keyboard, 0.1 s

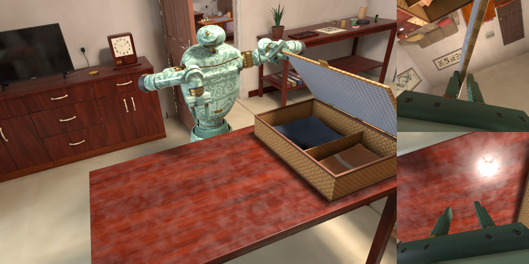R -47 616 1149, 8 98 -20, 95 -2 31, 50. L 392 410 1331, 35 0 -94, 76 -59 28, 18. Base. Camera 1596, -5 51 86, 99 10 0

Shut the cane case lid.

L> a13 f12 s5 i1 l3 x1
